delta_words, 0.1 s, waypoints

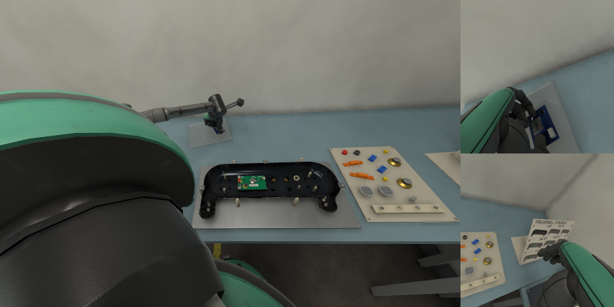R 517 128 133, 0 100 0, 73 0 69, 96, tips 15 -12 123, 21 106 124, 4 106 125, -13 107 122, -28 104 102. L -97 522 634, 0 100 -1, 40 0 -92, 18, tips 17 -24 106, 17 -70 107, 6 -44 74, -10 -40 66, -21 -40 59. Base. Head 47 44. Camera 521, -5 74 67, 100 7 0

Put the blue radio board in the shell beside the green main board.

R near 1 tipaway 0 L near 1 close 1t500500500i500501500m500500499r500500500l499500500 B500500500 E502497
